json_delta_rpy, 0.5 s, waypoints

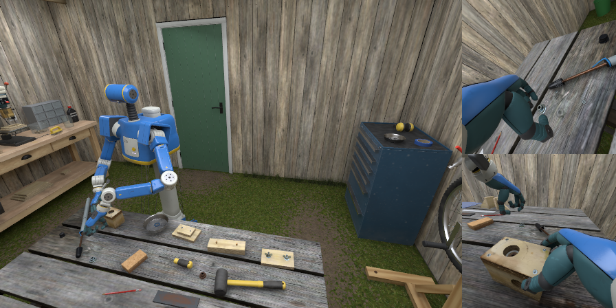R 452 69 76, -8 64 -77, 99 13 0, 70, tips 15 6 125, 21 91 125, 4 91 125. L 597 250 108, 0 0 -100, -99 16 0, 23, tips 16 -21 106, 17 -73 107, 7 -44 74. Base. Camera 988 1366 981, -77 -48 -43, -51 86 -4

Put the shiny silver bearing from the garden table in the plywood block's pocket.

{"right": {"position": {"x": -0.1, "y": 0.1, "z": 0.1}, "grip": 0.58, "thumb": {"thumb_x": 1.3, "thumb_y": 20.6, "thumb_z": -1.3}, "index": {"index_x": -0.4, "index_y": -12.8, "index_z": 0.2}, "middle": {"middle_x": 0.3, "middle_y": -7.8, "middle_z": -0.3}}, "left": {"position": {"x": 81.7, "y": 56.8, "z": -54.2}, "rotation": {"roll": 0.3, "pitch": -0.2, "yaw": 5.5}, "thumb": {"thumb_x": -0.2, "thumb_y": 0.6, "thumb_z": 0.1}, "index": {"index_x": -0.2, "index_y": 0.0, "index_z": 0.0}, "middle": {"middle_x": 0.0, "middle_y": 0.0, "middle_z": 0.1}}, "base": {"forward": 0.2, "left": 0.0, "turn_left": 0.0}}
